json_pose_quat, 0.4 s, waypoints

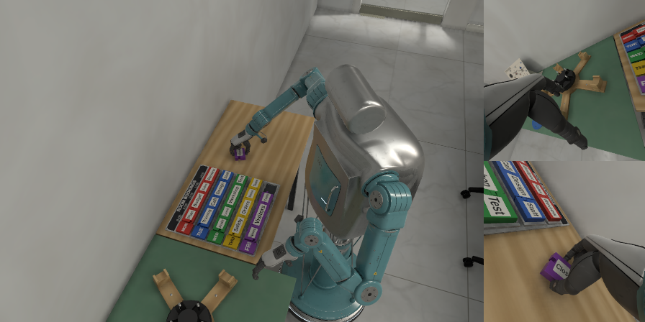R 309 -472 19, 0 0 -100, 98 -20 0, 29, tips 15 17 124, 15 77 125, 6 44 72. L 402 237 227, 0 0 -100, -100 0 0, 96, tips 15 12 123, 21 -106 124, 4 -106 125. Base. Camera 655 804 1450, -18 -64 -75, -96 29 -2
{"right": {"position": [0.309, -0.472, 0.019], "rotation": [0.000, -0.773, -0.634, 0.001], "gripper": 0.029, "thumb": [0.015, 0.017, 0.124], "index": [0.015, 0.077, 0.125], "middle": [0.006, 0.044, 0.072]}, "left": {"position": [0.402, 0.237, 0.227], "rotation": [0.000, -0.707, 0.707, 0.000], "gripper": 0.096, "thumb": [0.015, 0.012, 0.123], "index": [0.021, -0.106, 0.124], "middle": [0.004, -0.106, 0.125]}, "base": [0.000, 0.000, 0.000]}

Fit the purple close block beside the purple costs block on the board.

{"right": {"position": [0.325, -0.460, 0.057], "rotation": [0.000, -0.790, -0.612, 0.001], "gripper": 0.013, "thumb": [0.016, 0.032, 0.122], "index": [0.017, 0.062, 0.123], "middle": [0.006, 0.044, 0.067]}, "left": {"position": [0.402, 0.238, 0.227]}}
